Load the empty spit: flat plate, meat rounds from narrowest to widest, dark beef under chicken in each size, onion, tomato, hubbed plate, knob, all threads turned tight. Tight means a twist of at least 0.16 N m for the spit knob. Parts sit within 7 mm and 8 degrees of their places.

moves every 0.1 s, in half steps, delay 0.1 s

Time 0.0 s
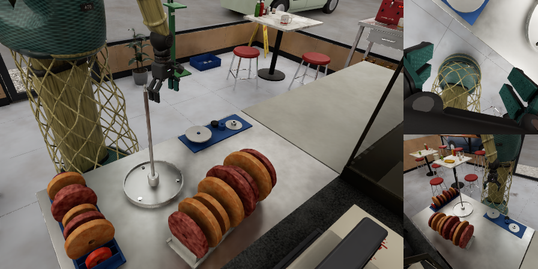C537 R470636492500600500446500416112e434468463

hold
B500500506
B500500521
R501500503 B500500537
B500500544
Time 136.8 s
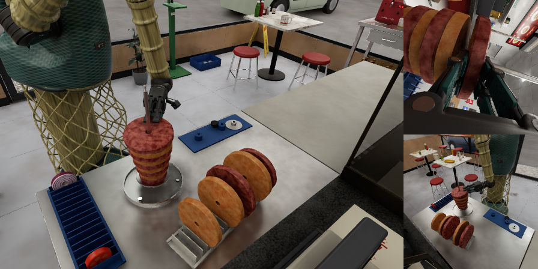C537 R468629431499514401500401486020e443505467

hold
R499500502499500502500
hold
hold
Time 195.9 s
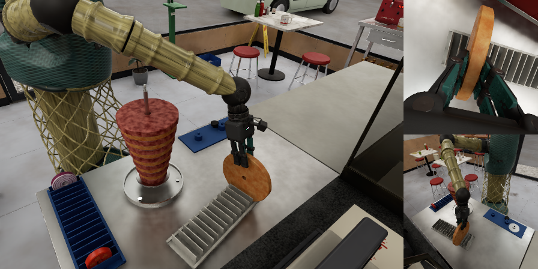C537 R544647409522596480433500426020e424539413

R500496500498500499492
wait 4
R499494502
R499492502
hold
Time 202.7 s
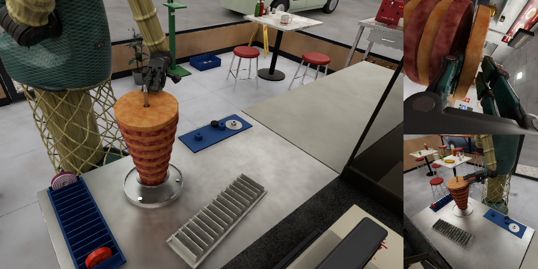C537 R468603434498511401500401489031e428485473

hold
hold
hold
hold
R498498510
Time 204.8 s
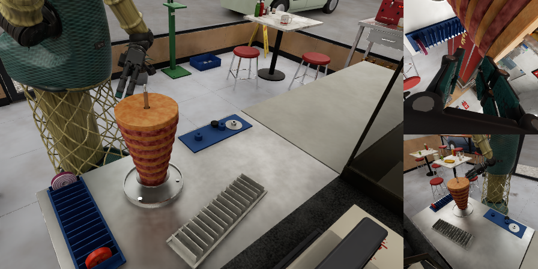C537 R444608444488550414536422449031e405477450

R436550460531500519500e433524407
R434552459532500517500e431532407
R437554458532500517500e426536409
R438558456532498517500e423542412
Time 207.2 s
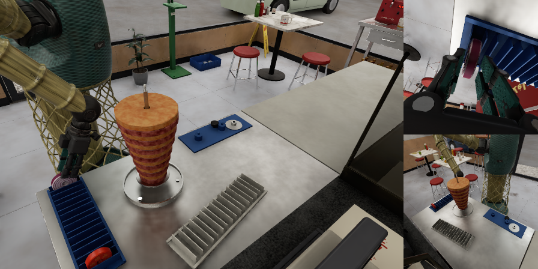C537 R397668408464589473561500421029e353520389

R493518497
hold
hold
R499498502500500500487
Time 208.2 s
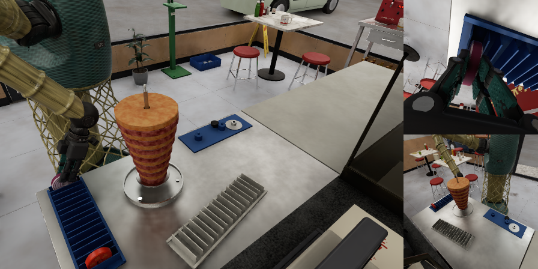C537 R395671407464589473561500421018e354523388

R502458501e472472511
R506432500496500499500e461458517
R511412500491502496500e461442528
R523404496482504491500e477430538
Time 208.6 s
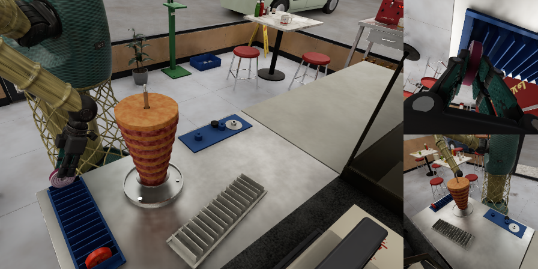C537 R396663407465589472561499421018e349517390

R529408496475504488500e494430543
R536414495468504488500e512438541
R536422495466506487500e521446538
R540424496467506485500e527448541
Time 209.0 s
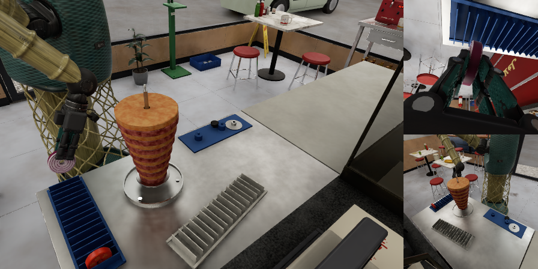C537 R402642406472586457558480421018e346502399

R545420496467504485500e530448544
R548418497465504486500e536448546
R553416501465504484500e541450550
R557416503467504485500e542450553
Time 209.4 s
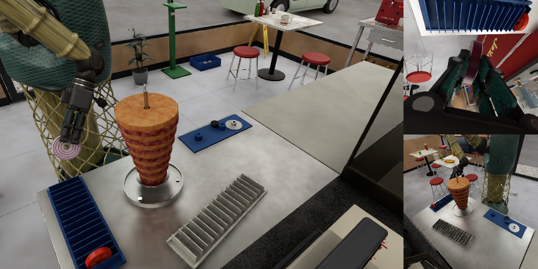C537 R410627405478577440552457426018e352491408

R561414502467502485500e547452557
R562416505467502485500e550454558
R565416510467502485500e554458560
R570418514466502482500e557462563
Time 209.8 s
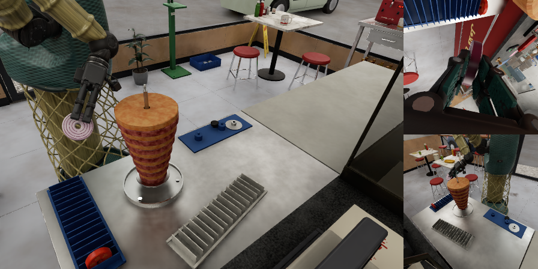C537 R425606406486560421542431441018e361480421

R571420517466502482500e563466565
R573424522468502483500e566470567
R574428525468502483500e569474570
R574438531466500482500e573482571
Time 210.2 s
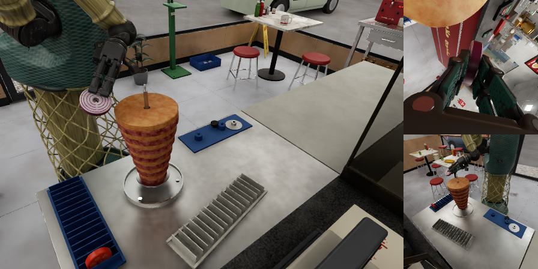C537 R440588409491540409531414459018e374472435

R573446537467500481500e579490572
R571458543469498479500e584498570
R568472546469498479500e588506567
R559496547472498478500e591520559
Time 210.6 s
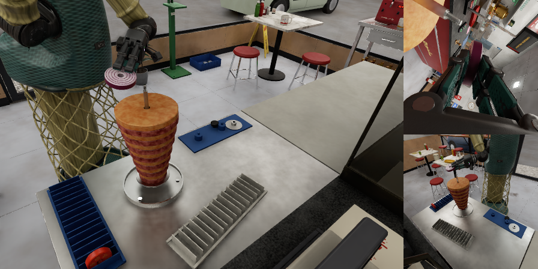C537 R456576417495518402517403481018e391470450

R547514538476498478500
R530526516483498483500e571522549
R514528497491498490500e553512551
R502518494e528504532
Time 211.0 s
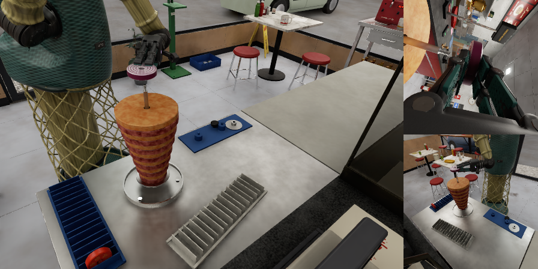C537 R467577425497502400503400498018e409475462

hold
hold
hold
hold
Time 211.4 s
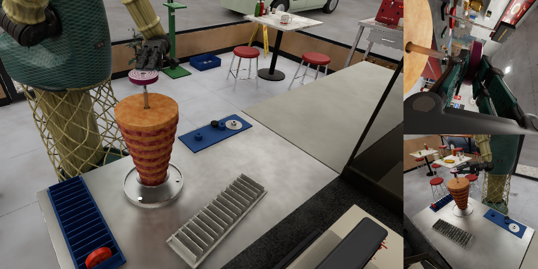C537 R468580424498500400500400500018e413475467

hold
R501512503e517502528
R502526505e532506551
R504532506e536514535
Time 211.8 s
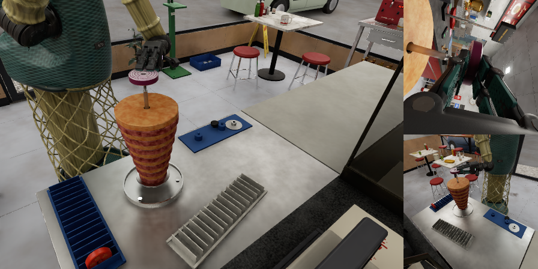C537 R468581424498500400500400500018e414475469

R501534503e531522508
R498538499e526524493
R498538499504500500500
R501536503511500500500
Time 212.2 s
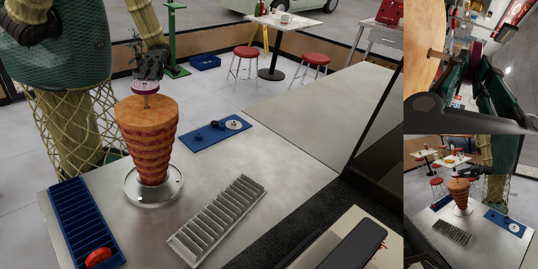C537 R468589425498500400500400500018e421479473

R501532503515500500500
R498528499517500500500
R498524499515500500500e489502468
R500512500
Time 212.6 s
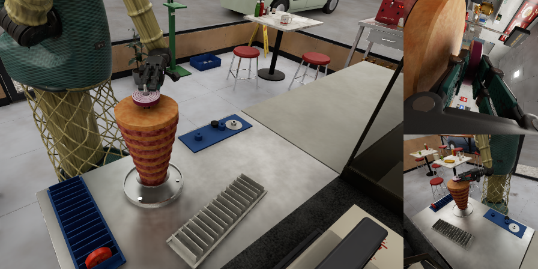C537 R468597425498510401500401490018e421482468

hold
hold
hold
hold
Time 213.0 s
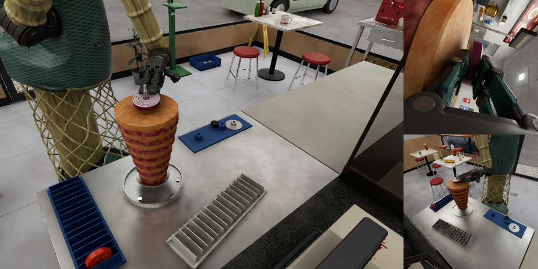C537 R468599425498513401500401487018e421482465

R500500500
R500500500
R498502499
hold
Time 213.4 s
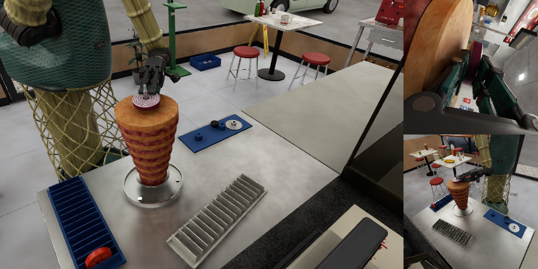C537 R468599425498513401500401487018e421482465

R500500500
hold
hold
R500498500500500500506
hold
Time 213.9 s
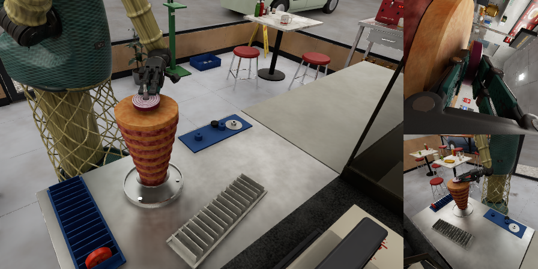C537 R468599424498513401500401487018e421482465

hold
R500500500
R501500509
R501500526
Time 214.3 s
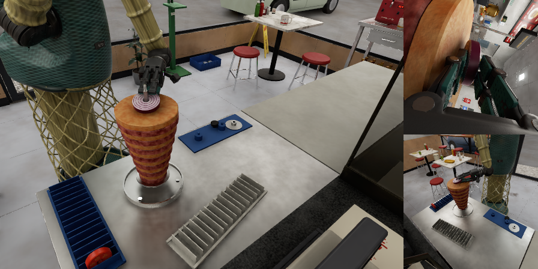C537 R468599424498514401500401486024e421482465

R499496540
R499488547e500492522
R487476538505502504503e474478505
R468462515515504510500e438458482
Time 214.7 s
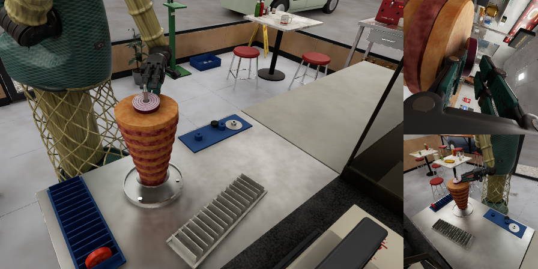C537 R468598432498513401500401487024e422481470

R455458489525506514500e408448455
R449466465530506516500e395458433
R451482444531504519503e393472417
R457492429532502517500e392486408
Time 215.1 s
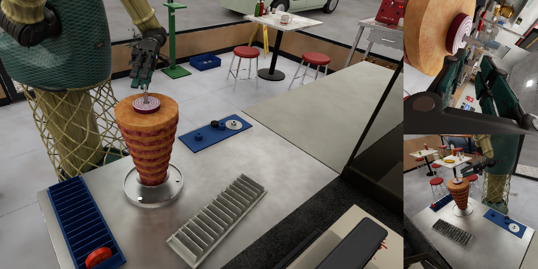C537 R461591432494526404507404473027e404472461

R458504419533500515500e393500405
R461514412533498515500e396512404
R469524409534498513500e406524405
R476532407532496512500e417534410
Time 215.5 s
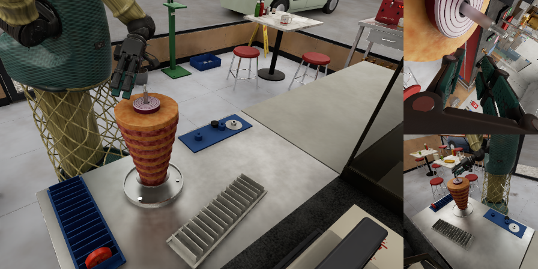C537 R451590416488548413519415450030e381471440

R482540409532494512503e428542416
R486546409531494510500e439550420
R492550411529492509500e451554427
R497556415529490509500e462558432
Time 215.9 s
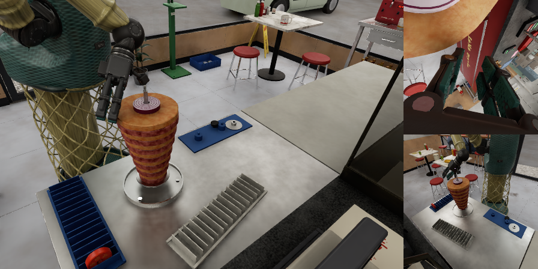C537 R446599392485569429529435430033e365481421

R502562417531490510500e472564435
R503564420531490510500e481566439
R506568423529488509500e490568443
R509570428529486509500e498572445
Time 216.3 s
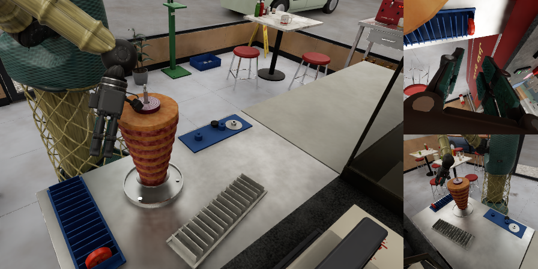C537 R445613373483583446539456419033e358495406

R512574432529486509500e505576448
R512576436529486509500e514576454
R511580440529484509500e520578459
R510582446529482509500e527580463
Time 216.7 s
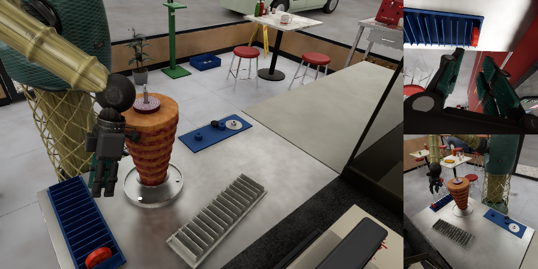C537 R447630357480591465550478416033e360511395

R509584454524484509500e531576469
R505586461517490507500e535570475
R502578473509494504500e530556484
R500556485
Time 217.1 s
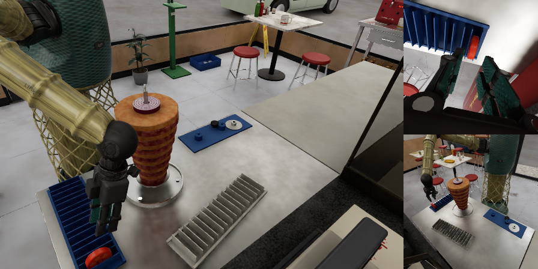C537 R449649346476595480560498420033e367528388

R498532495501498498500
R499510502
hold
hold
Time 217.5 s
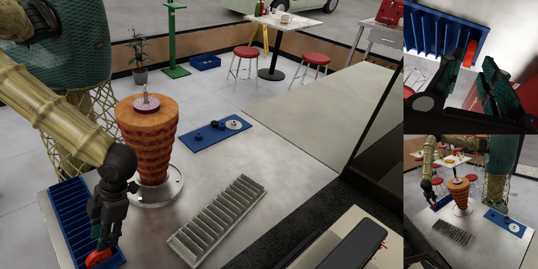C537 R448658343476595482561500421033e369533386

hold
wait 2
R501496503
hold
hold
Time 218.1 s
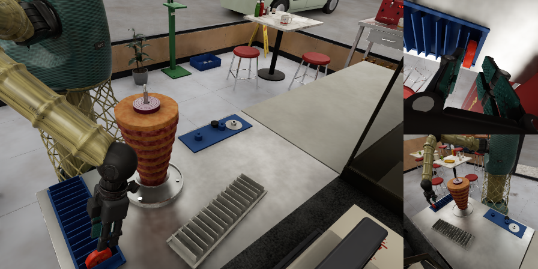C537 R448658344477595482561500421033e369533386

hold
R494514500500500500497
R486530497
R481546493
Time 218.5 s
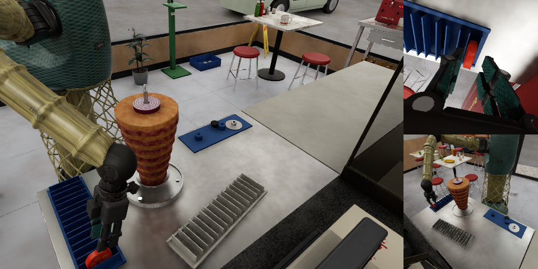C537 R448660343476595482561500421030e369534386

R482554491
R486550492e506528491
R491536494e505524493
R494518498e503512497
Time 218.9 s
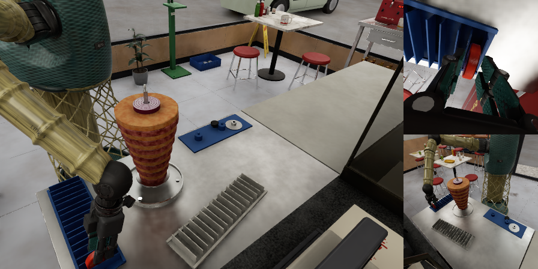C537 R444671341476595482561500421030e370539385

Re501504498
R501498503
hold
hold
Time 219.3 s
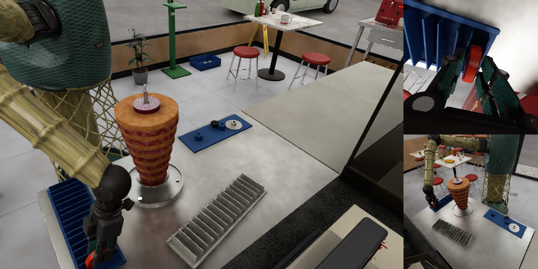C537 R444672341476595482561500421030e371540384

R499498502500500500486
hold
hold
hold
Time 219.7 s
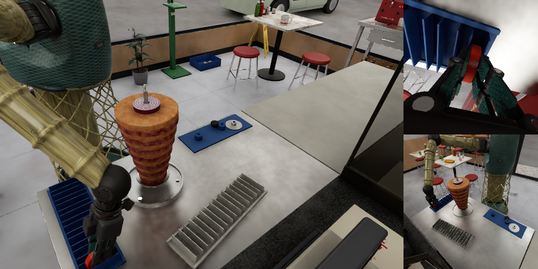C537 R444672341476595482561500421017e371540384

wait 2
R502478501
R502456501
R500426504496502499500e472462506
R500404506493504497500e460450510
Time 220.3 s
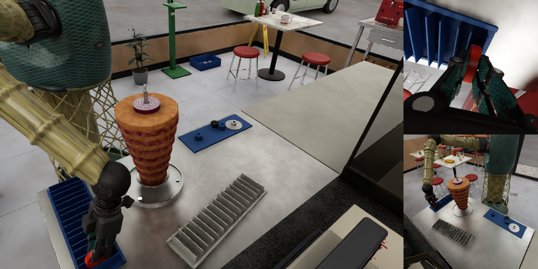C537 R444669341477595482561500421017e369538385

R503394510484506492500e457436516
R504394517475508488500e457428522
R506398522471510486500e464426527
R507402526469512486500e471426531
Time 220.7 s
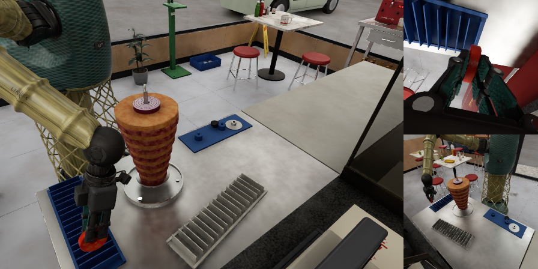C537 R444649342481595474558489419017e359524388

R509406531468512483500e479426537
R513406539468510483500e487428540
R514408546467510485500e496430543
R514412553466512487500e505432547
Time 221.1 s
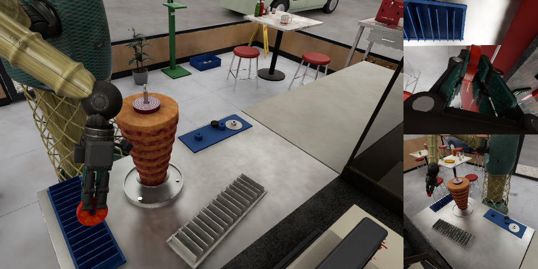C537 R446628348490588453548463420017e354508396

R515414560466512487500e515432551
R519416567467510485500e522434554
R521420573467508485500e531438557
R521426577466508487500e541442559
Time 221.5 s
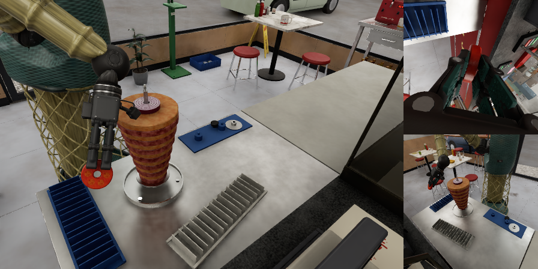C537 R450606363496572431535436431017e356493407

R521432583466510487500e553446563
R524438587468510488500e562450567
R525444589468508488500e570456573
R526450594466506489500e578462576
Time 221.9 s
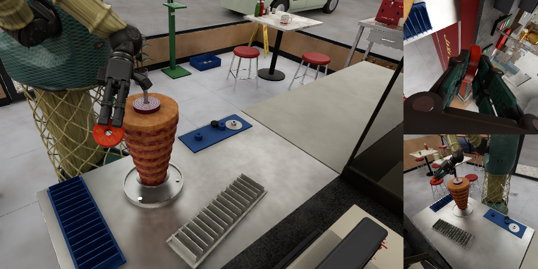C537 R454592378498555417524419446017e366481421

R527456596464506488500e587470579
R529464597465506486500e594476584
R528472594466504487500e598486585
R527478590466504489500e599496586
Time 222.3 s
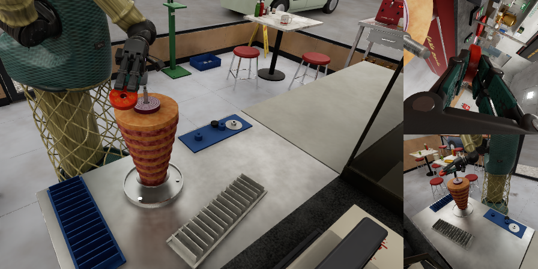C537 R459581399498532405513406468017e384474438

R527488586466502489500e602506585
R526498577468502488500e595514580
R521510551480502492500e578512576
R514518525491500496500e555506569
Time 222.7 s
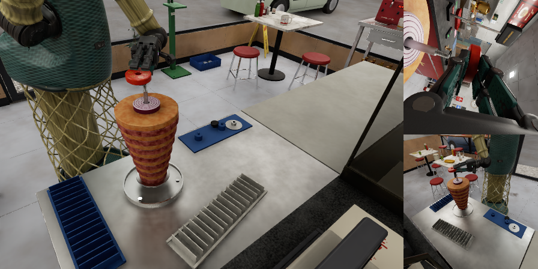C537 R465578419499507400503400493017e405474457

R505512508e529502541
R501504503
hold
hold
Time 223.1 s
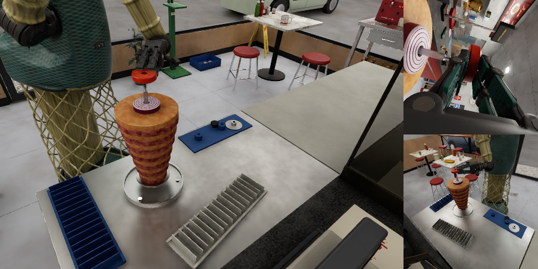C537 R468580424498500400499400500017e413475466

hold
hold
R499510502e515500527
R497524503e530504550
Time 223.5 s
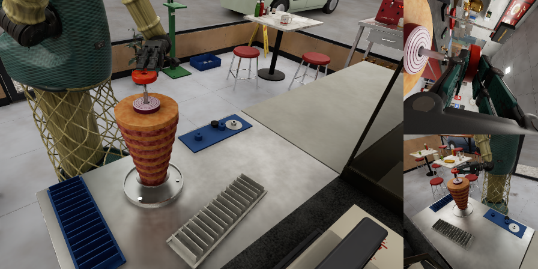C537 R468580424498500400500400500017e413475466

R500530506e532514534
R500534504
R499536497
R499534497504500501500
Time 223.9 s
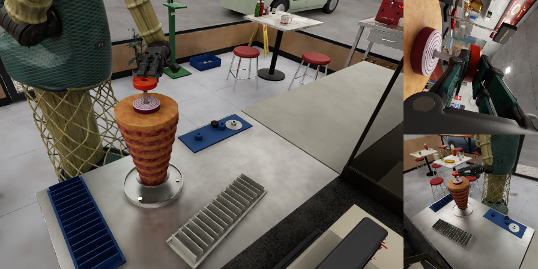C537 R468587425498500400500400500017e419478473

R501528503511500500500
R500518504518500498500e483498467
R498512499517500500500e477494465
R498510499513500499500e480496473
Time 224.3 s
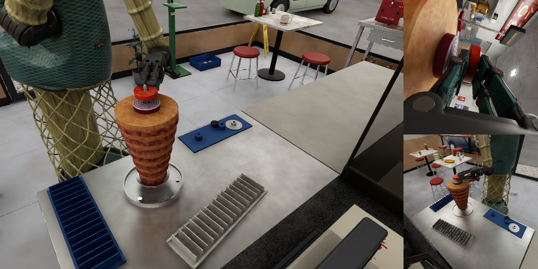C537 R468593425498507400500400493017e420480469

R502506501509500499500e488498487
hold
hold
hold
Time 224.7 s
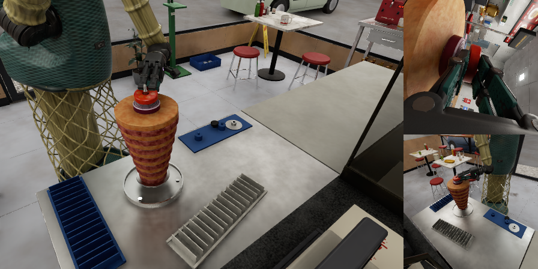C537 R468595425498514401500401486017e417479466

hold
hold
hold
R498500499
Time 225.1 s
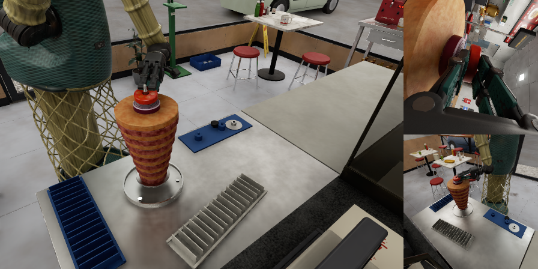C537 R468595425498514401500401486017e417479466

hold
hold
hold
R499500502498500499507
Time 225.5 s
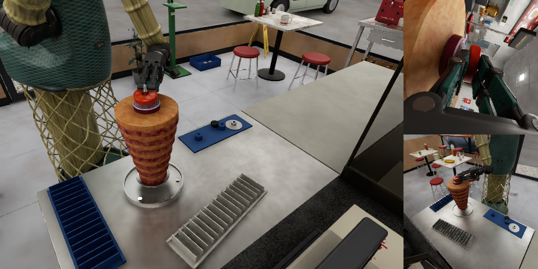C537 R468595424498514401500401486017e417479465

hold
hold
hold
R501500503
R502500518
